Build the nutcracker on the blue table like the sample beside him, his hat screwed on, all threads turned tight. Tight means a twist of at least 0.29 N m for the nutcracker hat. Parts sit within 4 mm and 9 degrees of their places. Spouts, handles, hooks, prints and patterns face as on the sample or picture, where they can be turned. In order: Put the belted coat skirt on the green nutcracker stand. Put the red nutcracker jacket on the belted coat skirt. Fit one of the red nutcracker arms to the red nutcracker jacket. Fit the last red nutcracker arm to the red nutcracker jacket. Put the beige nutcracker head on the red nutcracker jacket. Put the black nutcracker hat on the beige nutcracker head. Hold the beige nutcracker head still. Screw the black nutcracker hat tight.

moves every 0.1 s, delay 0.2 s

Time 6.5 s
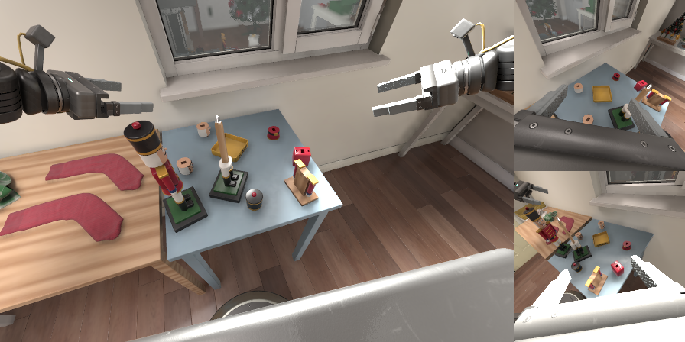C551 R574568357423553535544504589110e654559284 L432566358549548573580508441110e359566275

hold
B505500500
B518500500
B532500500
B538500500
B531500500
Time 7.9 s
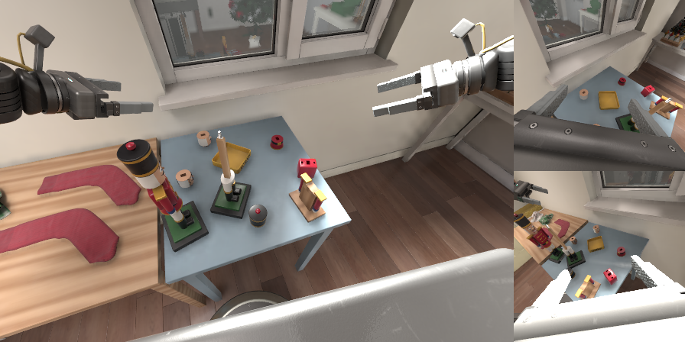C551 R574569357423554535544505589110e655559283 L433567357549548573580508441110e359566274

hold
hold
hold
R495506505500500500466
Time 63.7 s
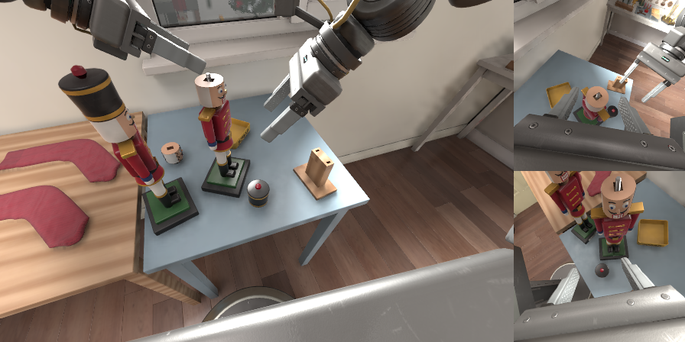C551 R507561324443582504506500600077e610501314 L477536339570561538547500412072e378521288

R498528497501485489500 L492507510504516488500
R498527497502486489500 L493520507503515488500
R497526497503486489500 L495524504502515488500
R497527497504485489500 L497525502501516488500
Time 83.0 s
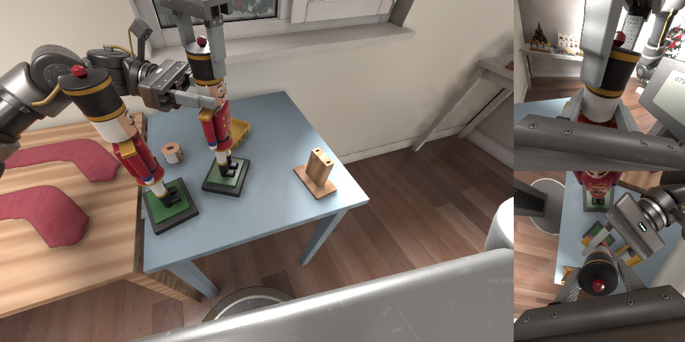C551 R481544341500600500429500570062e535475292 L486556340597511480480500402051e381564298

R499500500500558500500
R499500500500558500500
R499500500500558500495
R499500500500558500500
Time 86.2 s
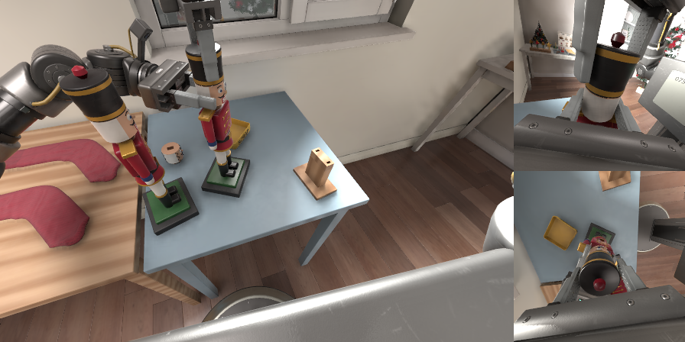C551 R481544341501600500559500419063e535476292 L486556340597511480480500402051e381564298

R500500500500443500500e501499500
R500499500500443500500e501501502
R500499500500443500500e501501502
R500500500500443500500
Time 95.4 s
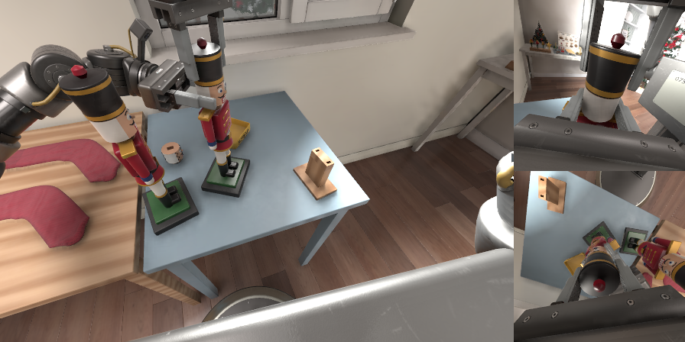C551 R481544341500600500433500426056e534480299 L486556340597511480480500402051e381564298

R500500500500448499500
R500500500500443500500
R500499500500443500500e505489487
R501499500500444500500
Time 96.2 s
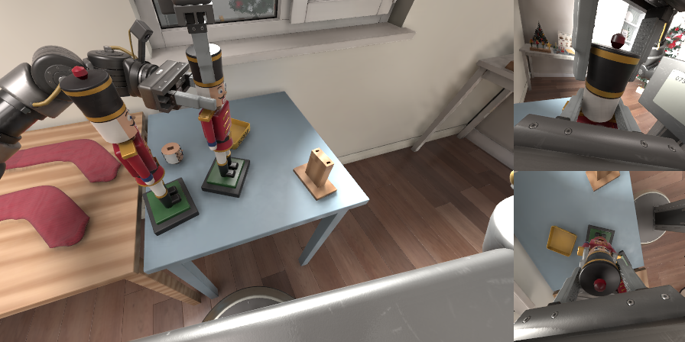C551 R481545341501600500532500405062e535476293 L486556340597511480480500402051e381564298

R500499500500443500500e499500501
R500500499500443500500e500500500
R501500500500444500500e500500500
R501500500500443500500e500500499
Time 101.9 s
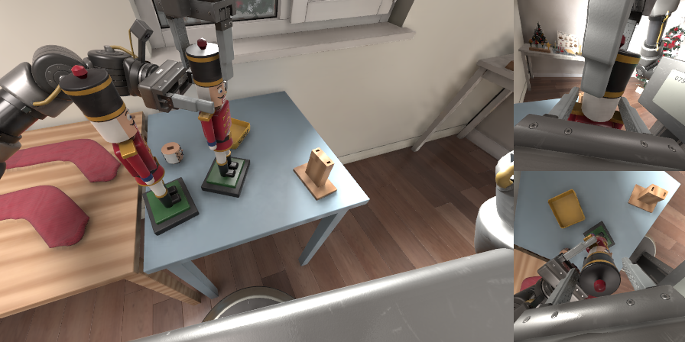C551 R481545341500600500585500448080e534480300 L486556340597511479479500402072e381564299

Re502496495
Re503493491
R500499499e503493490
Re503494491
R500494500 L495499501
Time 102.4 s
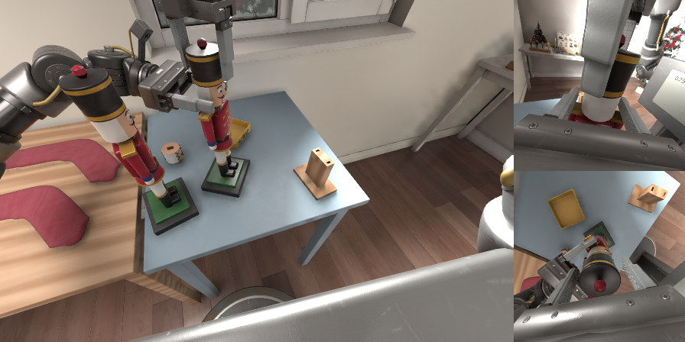C551 R481544341500600500585500447080e535478297 L486556340597511479479500402072e381564299

R500487500 L488498502
R500476500 L478497504
R500466499 L469496506
R499460500e485495477 L463496507
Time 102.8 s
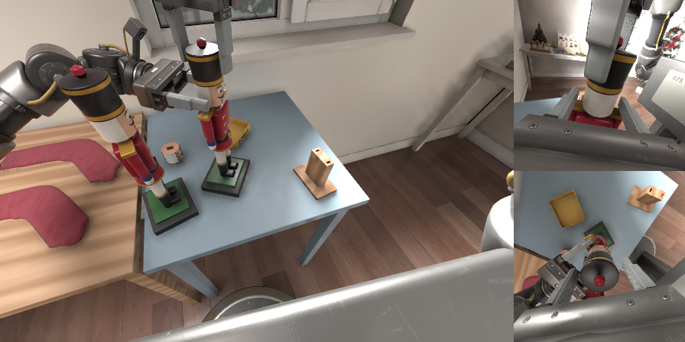C551 R481541341500600500585500448080e534477294 L482555341597511479479500402072e380563298

R499459500 L462496507
R500466500 L469496507
R500476499500500501500e501496492 L478497505
R500487499e510494496 L489499503
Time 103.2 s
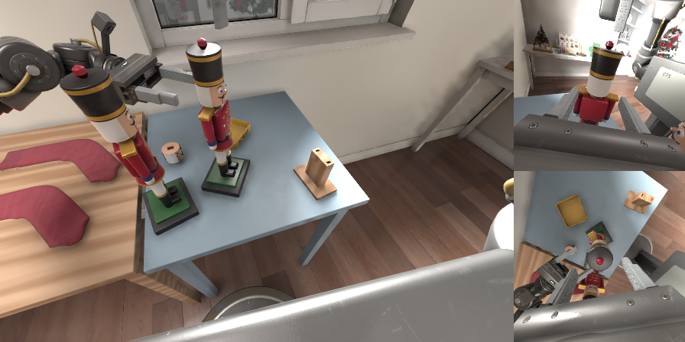C551 R481524341500600500585500448080e528475285 L467554344597510479479500402072e374559294

Re508496499 L497499501
hold
hold
hold
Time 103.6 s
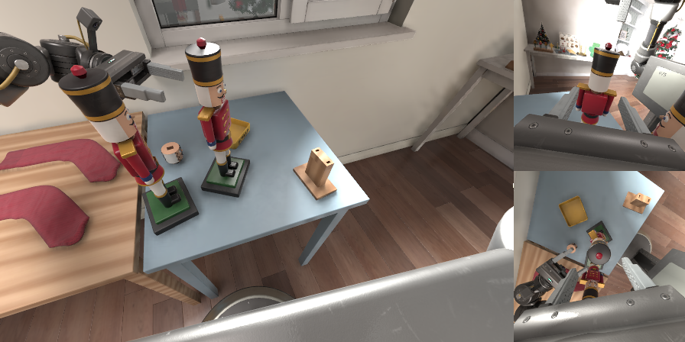C551 R481519341499600500585501447080e529474283 L463553345597511479479500402072e372556292

hold
hold
L501500500
hold
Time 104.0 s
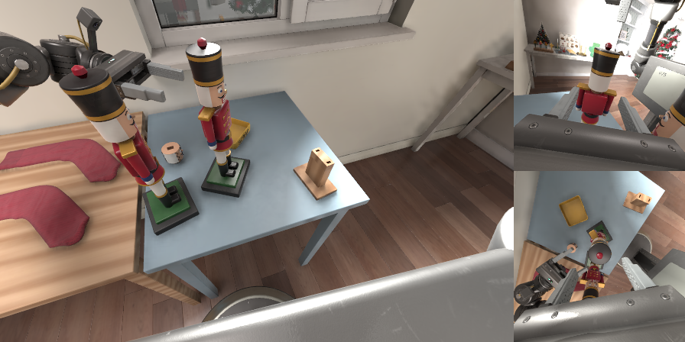C551 R481519341499600500585501447080e529474283 L463553345597511479479500402072e373556292

hold
hold
hold
hold
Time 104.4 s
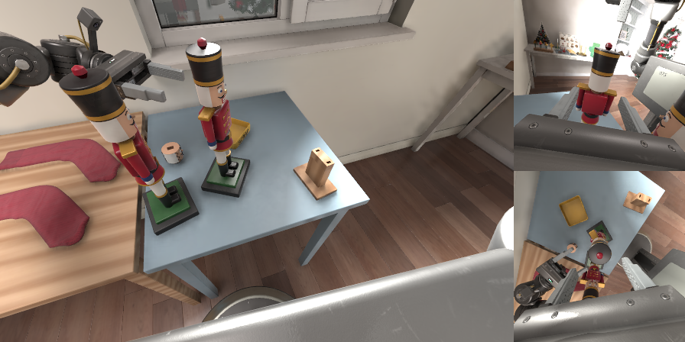C551 R481520341499600500585501448080e529474283 L463553345597511479479500402072e373556292

hold
hold
hold
hold
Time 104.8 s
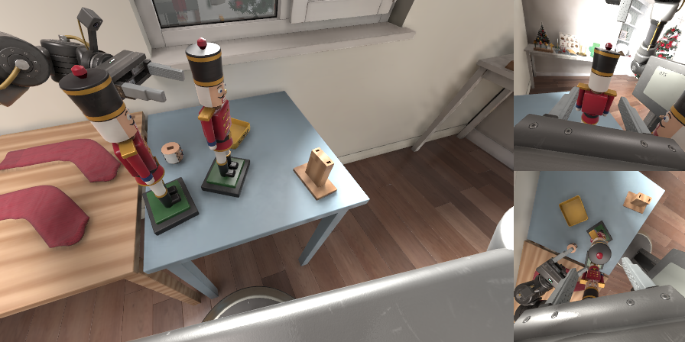C551 R481520341499600500585501448080e529474283 L463553345597511479479500402072e373556292

done
